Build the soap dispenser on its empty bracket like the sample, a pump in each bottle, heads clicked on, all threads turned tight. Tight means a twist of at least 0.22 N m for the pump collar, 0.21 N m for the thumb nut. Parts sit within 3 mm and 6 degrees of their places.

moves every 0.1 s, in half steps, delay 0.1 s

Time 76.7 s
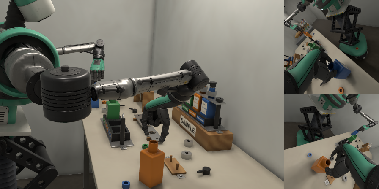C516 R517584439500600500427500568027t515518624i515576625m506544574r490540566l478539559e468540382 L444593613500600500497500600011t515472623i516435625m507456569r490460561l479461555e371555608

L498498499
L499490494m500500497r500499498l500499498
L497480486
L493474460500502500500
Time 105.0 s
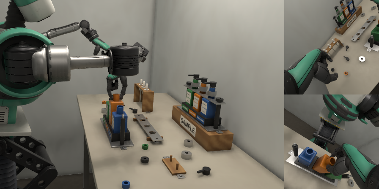C516 R480585535503600492404500471013t515527624i516566625m507545565r490541558l478541552e491536469 L454565624500600499400500503028t515482624i515423625m507456574r490460566l479461560e353542608

R503506488509500504500
R502506489506500502500e506498480
R502506494503500502500
hold
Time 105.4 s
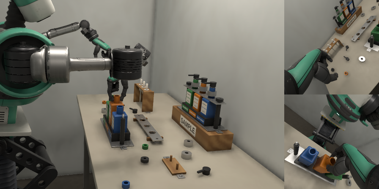C516 R481586533501600500404501471013t515527624i516566625m507545565r490541558l478541552e494536462 L454565624500600499400500503028t515482624i515423625m507456574r490460566l479461560e352542608

R499502497502500501500
hold
hold
R500510500
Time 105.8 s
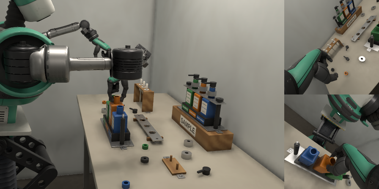C516 R481587532500600501404500471013t515527624i516566625m507545565r490541558l478541552e494537461 L454565624500600499400500503028t515482624i515423625m507456574r490460566l479461560e352542608

R499520502497500501500
R497522501
R500520500
R501512498
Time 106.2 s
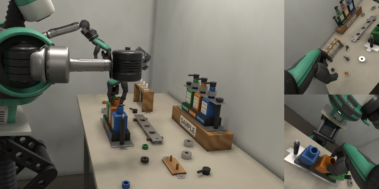C516 R481590533500600500404500471013t515527624i516566625m507545565r490541558l478541552e494539462 L454565624500600499400500503028t515482624i515423625m507456574r490460566l479461560e352542608

hold
hold
Rt501503499i500497499 L508506491500498500500
Rt500501500i500501500 L522516481500494500500t500503500i500497500
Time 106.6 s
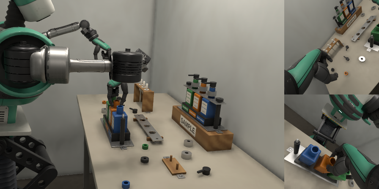C516 R481591533500600500404500471013t515527624i516565625m507545565r490541558l478541552e494539462 L454565624500600499400500503028t515482624i515423625m507456574r490460566l479461560e352542608

Rt500499500 L541530462500492500500t500507500i500493500
Rt500498500i500502500 L559542445501490498500
Rt500498500i500502500 L572554432501488498500
R500498500t500497500i500503500 L581560426501486498500
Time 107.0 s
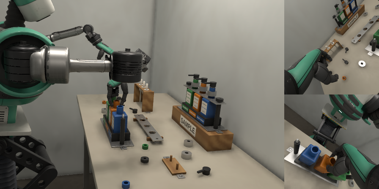C516 R481591533500600500404500471015t515526624i515567625m507545565r490541558l478541552e494539462 L462571617500600499400500497036t515488624i515418625m507456574r490460566l479461560e357545608

R500486500t500496500i500505500m500499504r500500502l500500502 L582564424501486498500
R500470500m500500506r500500504 L582564424501488498500
R505458496m500499507r500499503l501499505 L582564424502488497500
R515456491t500497500i499502500m499500505r500500502l501499504e503476492 L582566424502486497500e580538483
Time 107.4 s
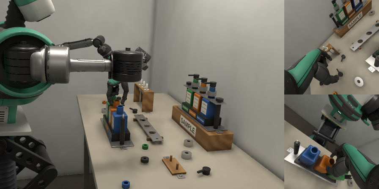C516 R481588533500600500404500471021t515522624i515572625m507544569r490541560l478541554e494537462 L482586599500600500401500486038t515489624i515416625m507456574r490460566l479461560e377556607

R543472478500502500500t500492500i499507500m499500504r500500502l501499504e505480482 L581568426501486498500
R567492467500508500500t500489500i500510500r500500502 L580568428501488498500
R569506466500532500500i500509500r500500502 L574566433501488498500
R557514470500558500500r500500502l500500501 L561562442501488498500
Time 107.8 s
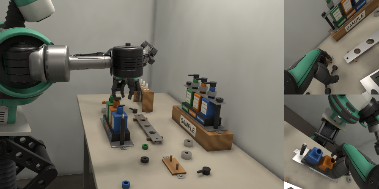C516 R489583529500600500404500474031t515515624i515578625m506544574r490540563l479539558e495535459 L497599585501600500402501478038t515489624i515416625m507456574r490460566l479461560e390562603

R548514474500574500500r500500502e512506422 L541546462502490497500
R544514476500580500500r500500502e508504417 L520532480
R539516480500584500500e503504414 L506516494
R536516481503584499500e498504411 L501506498500498500500
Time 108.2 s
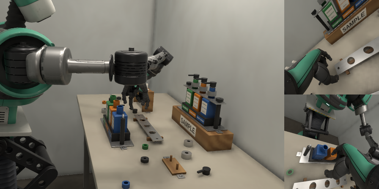C516 R500586523500600500403500523038t515510624i515583625m506544574r490540565l478539559e497537444 L506609576502600501404502472038t515489624i515416625m507456574r490460566l479461560e400568596

R536518481503584499500e492502412
R534518481503586499500e487500416 L500500500500500500500
R532518483502586501500e483498420 L499498502
R531518484502586501500e482494432
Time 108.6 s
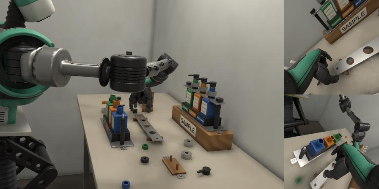C516 R508590519500600500435500576039t515510624i515583625m506544574r490540566l479539559e496537426 L507610576502600501404502471038t515489624i515416625m507456574r490460566l479461560e401568596

R529518485501586498500e481488440
R529518485501586498500e482486450
R528518487503584499500e485484464
R525520487503582499500e489486476
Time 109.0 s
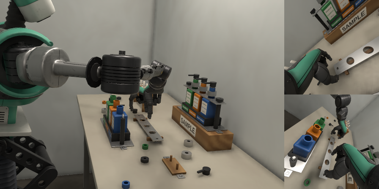C516 R515594515500600500493500600039t515510624i515583625m506544574r490540566l479539559e492535413 L507610576502600501404502471038t515489624i515416625m507456574r490460566l479461560e401568596

R524522489501582498500e495492490
R524526489501584498500e500498500
R524528489501584498500e506504513
R522532488501586498500e512510526
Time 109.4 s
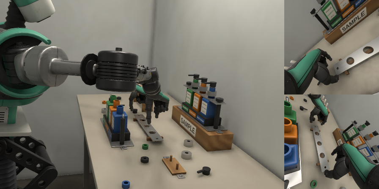C516 R520599513501600501551499586039t515510624i515583625m506544574r490540566l479539559e491533410 L507610576502600501404502471038t515489624i515416625m507456574r490460566l479461560e400568596

R520534491501582498500e516516539
R516536494501572498500e517518544
R512530496498554499500e515514540
R504524498498534499500e510510533
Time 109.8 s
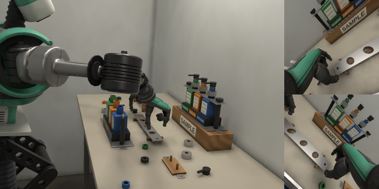C516 R524606511502600502590498544039t515510624i515583625m506544574r490540566l479539559e493536416 L507610576502600501404502471038t515489624i515416625m507456574r490460566l479461560e400568596

R501514498498516499500
R500504500500506500500
R498502499
hold
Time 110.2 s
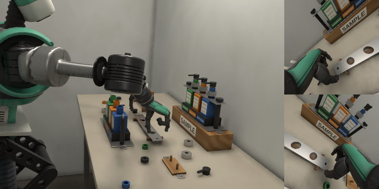C516 R525610510502600501596498529039t515510624i515583625m506544574r490540566l479539559e495537421 L507610576502600501404502471038t515489624i515416625m507456574r490460566l479461560e400568596

R500500500
hold
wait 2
R498508499 L501516498
R499518497 L502534497t500496500i500503500
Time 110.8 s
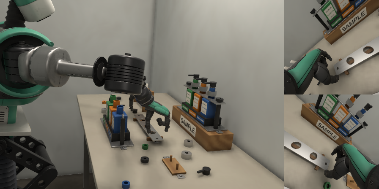C516 R525610510502600501596498529039t515510624i515583625m506544574r490540566l479539559e495537421 L507610576502600501404502471038t515489624i515416625m507456574r490460566l479461560e400568596

R499532497 L502544497499500502500t500494500i500509500
R501540498t500503500i500497500 L501538498t500494500i500511500
R501534498t500509500i500491500 L498524499t500496500i500505500
R500522500t500503500i500498500 Lt500497500
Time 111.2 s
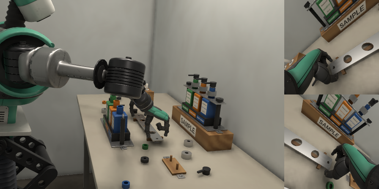C516 R525617510502600501596498529037t515511624i515582625m506544574r490540566l479539559e495541422 L507619575501600500404501471028t515484624i515425625m507456574r490460566l479461560e400571594

R498510499500500500500t501507500i501494500m500500498r500500498l500500499 Lt500499500i500502499
Rt500502500i500496500m501500500r500500501l501500500 Lt500495500i500508499m500500498r500500498l500500498
R500500500t500503500i500495500m500500501r500500501 Lt501494500i501509499m500500497r500500497
Rt500499500i500499500r500500501 Lt501493499i501509499m500500497l501500497
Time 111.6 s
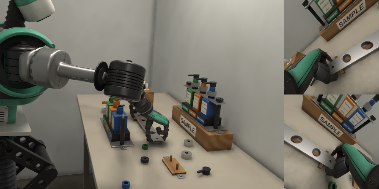C516 R525619510502600501596498529028t515517624i515576625m506544573r490540565l479539559e495542422 L507619575501600500404502471028t515483624i515425625m507456574r490460565l479461559e400571594

Rt500504500i500496500m500500499r500500499 Lt501492499m500500497r500500497
Rt501508499i501493499m500500497r500500497l500500497 Lm500500497r500500497l501500497
Lt500492499m500500497r500500497
Rt501509499i501491499m500500497r500500497 Lm500500497r500500497l500500498
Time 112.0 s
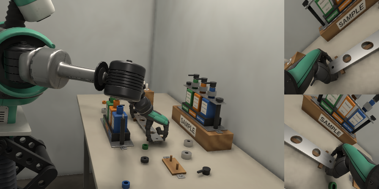C516 R525619510502600501596498529027t515517624i515575626m506544573r490540565l479539559e495542422 L507619575501600500404501471027t515483624i515427625m507456570r490460562l479461556e400571594

Rm500500497r500500497l500500498 Lm500500497r500499497l500500498
Rm500500497l501501498
Rm500500497r500500497l501501498 Lm500500497l500499498
Rm500500497r500500497l500501498
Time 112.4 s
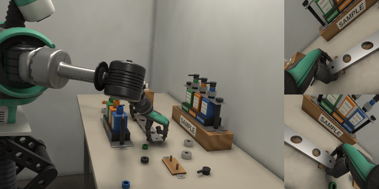C516 R525619510502600501596498529026t515518624i515575626m506544569r490540561l479540555e495542422 L507619575501600500404501471027t515483624i515427625m507456566r491460558l479461553e400571594

Lm500499498r499499499
Rm500500497r500501498l500500498
L501500498r499499499l500499499
hold
Rm500501499r500501499l500501499
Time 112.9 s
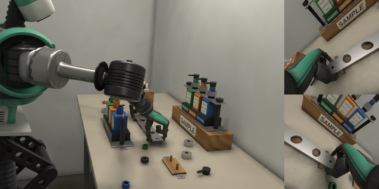C516 R525619510502600501596498529026t515518624i515575626m506544565r490541558l479541552e495542422 L507619575501600500404501471027t515483624i515427625m507455563r490458557l479459552e400571594

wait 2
R500484500r499501499 L500484500
R500464500 L498464499
R496434500e498468489 L497434498
R488410497e496460483 L491410496e501466517
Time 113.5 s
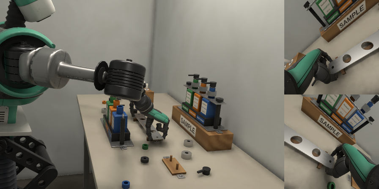C516 R525616510502600501596498529027t515518624i515575626m506545564r490542557l478542552e495541421 L507616575501600500404501471027t515483624i515426625m507455563r490458557l478459551e401571594

R478396493e492458478 L478394493e496460521
R466394490 L466392490e490462522
R449398486 L450400485e480466523
R434410481 L435412479
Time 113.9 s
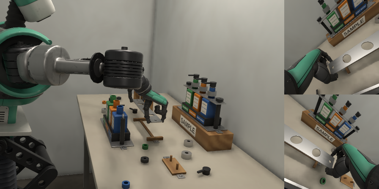C516 R521596509502600501596498529027t515518624i515575626m506545564r490542557l478542552e493532416 L503596574502600501404502471027t515483624i515426625m507455563r490458557l478459551e400563599

R418428476 L419428474500500500500
R406448473 L405450470
R401476472500500500500 L401478470
R406500476e497492491 L409502472
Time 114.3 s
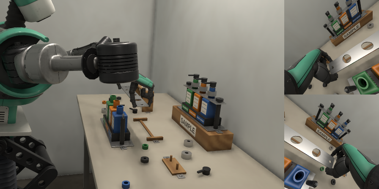C516 R502580503503600501596497529027t515518624i515575626m506545564r490542557l478542552e490527410 L484580568503600501404503471027t515483624i515426625m507455563r490458557l478459551e387558605

R434518481 L436516481
R463522491 L465522487
R488516497 L487516494
hold
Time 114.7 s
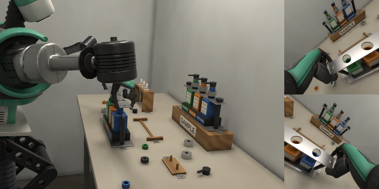C516 R490583500503600501596497529027t515518624i515574626m506545564r490542557l478542552e490527410 L472583565502600501404503471027t514483624i515426625m507455563r490458557l478459551e380559606

L499500497t502492499r500499500
R497498501
hold
hold
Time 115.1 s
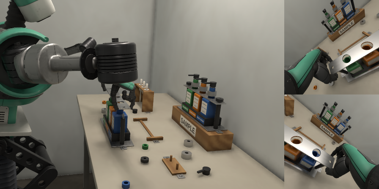C516 R490584500503600501596497529027t514518624i515575626m506545564r490542557l478542552e490528410 L472584565502600501404502471027t515483624i515426625m507455563r490458557l478459551e380559606

hold
R499506502 L500506500
R496512502499500502500 L500512500499500502500
R496516502 L500516500
R499514502 L500514500500502500500
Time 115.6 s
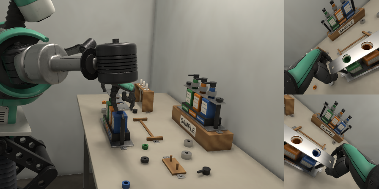C516 R490586500502600500596498529027t514518624i515575626m506545564r490542557l478542552e490528411 L472585565501600500404501471027t515483624i515426625m507455563r490458557l478459551e380559606

R499510502 L500508500
hold
hold
hold
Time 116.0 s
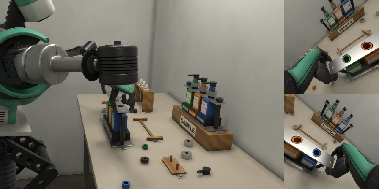C516 R490588500502600500596498529027t514518624i515575626m506545564r490542557l478542552e491529411 L472587565501600501404501472027t515483624i515426625m507455563r490458557l478459551e379560606

R498502499 L499504497
R498510499498500499500 L501512498
R497518501 L501518498
R499522502 L498522499e493500500
R499522502 L498522499
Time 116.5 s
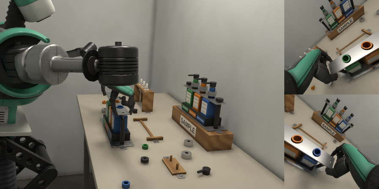C516 R490590500502600499596498529026t514518624i515575626m506545564r490542557l478542552e491530412 L472590565501600501404501472027t515483624i515426625m507455563r490458557l478459551e379561606

R498520499 L498518499
R498512499 L499512497
hold
hold
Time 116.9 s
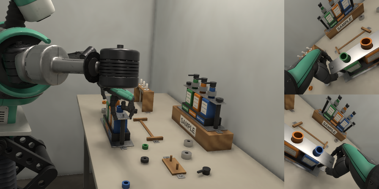C516 R490595500502600499596498529026t514518624i515575626m506545564r490542557l478542552e492532412 L472594565501600501404501472027t515483624i515426625m507455563r490458557l478459551e377561605

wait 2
Rt501504499i500496499 L500500500t501496500i500504500
Rt501500500i500499500 Lt499500500i500501500
Rt500499500i500501500 Lt500501500i500499500
Rt500498500i500501500 Lt500502500i500498500
Rt500498500i501502500 Lt501502500
R500498500t500497500i500503500 L500496500t500503500i500497500
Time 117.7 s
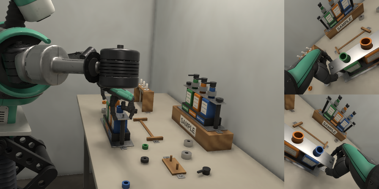C516 R490594500502600499596498529029t514516624i515577626m506545564r490542557l478542552e492532413 L472594565501600500404501472030t514485624i515424625m507455563r490458557l478459551e378561605

R500486500t500495500i500506500m500499504r500500502l500499502 L500484500t500504500i500494500m500501504r500500502l500500502
R500472500m500500506r501497504l500500503 L499470502t500503500m500502507r500503504l500501503
R498464499t501497500i500503499m500500506r500498506l500499504 L496448507500502500500t501501500m500502508r500502506l501503504
R498466499t501499500m500500506r500500504e496478495 L494430517t501495500i500504500m499500507r500501507l501502507
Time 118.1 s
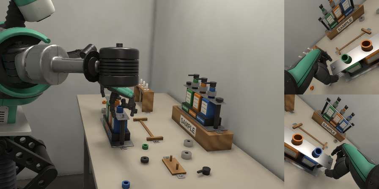C516 R490591500502600499596498529036t514512624i515583626m506544568r490540560l478541554e491531412 L472590565501600500404501472036t514489624i515419625m507457568r490459560l478460554e378561606

R500478500i500499500r500499503l501497504e498484496 L486426548500506500500i501504500r500500505l501501505
Rm500499503r500500502l501498503 L475432579499508502500t501491499i501508499m500499499r500499500l500499501
Rr500500502l501499503 L467444603499510502500t500501500i500501500m500500501r500500501l500499501
Rm500500501r500500502 L465454610499510502500t500497500i500505500m501500500l500499500
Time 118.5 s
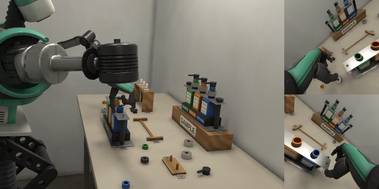C516 R490587500502600499596498529036t515511624i515582626m506544573r490540564l479538558e491528412 L468575577501600500403501476026t515482624i516425625m506456572r490459564l479461558e373554608

Rr500500502 L463466614500510500500t500502500i500498500m500500502l500500501
L463472617500510500500i500499500
L462476618500510500500
L463480617499510502500
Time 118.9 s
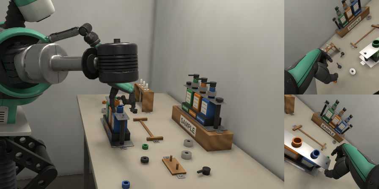C516 R490587500502600499596498529036t515511624i515582626m506544574r490540566l479539559e491528412 L461568602501600500401501484028t515483624i515424625m506456574r490460566l478461559e357546608

L467484607501510503500
L471488593502508501500
L478492567502506501500
L487496539500506500500
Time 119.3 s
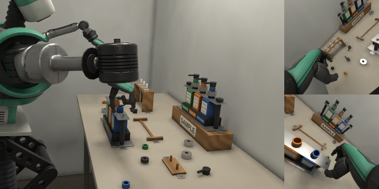C516 R490587500502600499596498529036t515511624i515582626m506544574r490540566l479539559e491528412 L454565624500600500400500490028t515484624i515424625m506456574r490460566l478461559e351543607

L495498516
hold
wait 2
Lt500501501i500498501m500500501
Lt500507502i501491502m499499510
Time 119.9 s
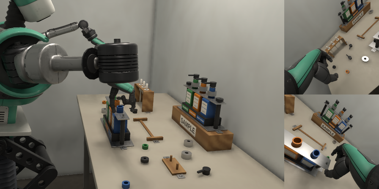C516 R490587500502600499596498529036t515511624i515582626m506544574r490540566l479539559e491528412 L453565627500600500400500492028t515484624i515423625m506456574r490460566l478461559e351543607

Lt500515501i504485501m499487533
Lt500518500i504479499m498457547
Lt500518498i504481497m500443538
Lt500513499i505487498m501450518
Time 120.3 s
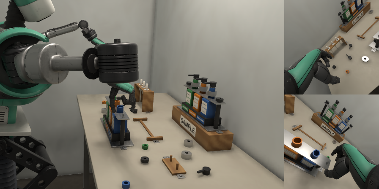C516 R490587500502600499596498529036t515511624i515582626m506544574r490540566l479539559e491528412 L453565627500600500400500492066t515500625i519404626m505432617r490460566l478461559e351543607

Lt500509498i504493498m502479502
Lt500505499m501491500
Li501499500
Lm500496500
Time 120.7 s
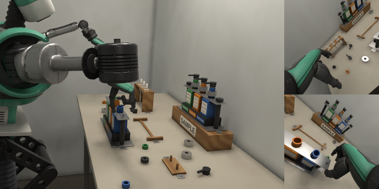C516 R490587500502600499596498529036t515511624i515582626m506544574r490540566l479539559e491528412 L453565627500600500400500492096t515512623i523394624m506395626r490460566l478461559e351543607

Ri500501500
Rt500496501i502506501m500500508
Rt500488501i504514501m499507528
Rt500481500i506519500m499533546
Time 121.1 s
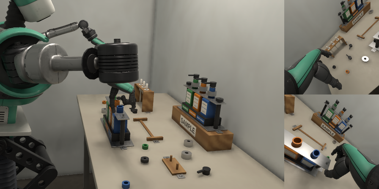C516 R490587500502600499596498529040t515509625i516586626m506543579r490540566l479539559e491528412 L453565627500600500400500492096t515512623i524394624m506393626r490460566l478461559e351543607

Rt500481498i506517498m500557541
Ri502510498m501549522
Ri503505499m501530504
Rm501514500
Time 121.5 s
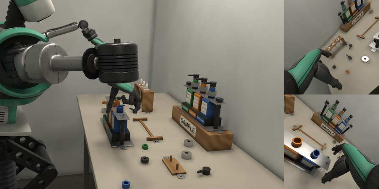C516 R490587500502600499596498529096t515489623i521605624m506597626r490540566l479539559e491528412 L453565627500600500400500492096t515512623i524394624m506393625r490460566l478461559e351543607

hold
Rm500504500e501508498
Re502528497 Le496494500
Re502544497
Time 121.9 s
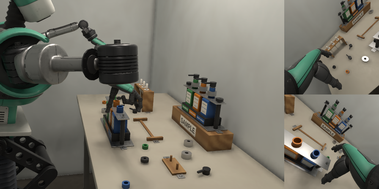C516 R490587500502600499596498529096t515488623i524606624m506606626r490540566l479539559e491529412 L453565627500600500400500492096t515512623i524394624m506393625r490460566l478461559e351543607

Re502550497
Re501550498
Re499550502
Re497550501
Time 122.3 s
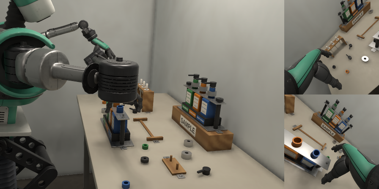C516 R490587500502600499596498529096t515488623i524606624m506606625r490540566l479539559e491539411 L453565627500600500400500492096t515512623i524394624m506393625r490460566l478461559e351542607

Re496550502
Re495548504
Re492552505
Re491554506
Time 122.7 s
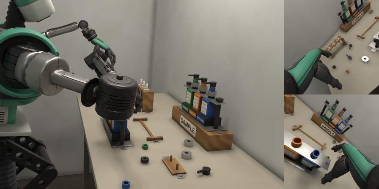C516 R490587500502600499596498529096t515488623i524606624m506606625r490540566l479539559e491549412 L453565627500600500400500492096t515512623i524394624m506393625r490460566l478461559e351542607

Re488554507
Re489550510
R500500500500502500500
hold
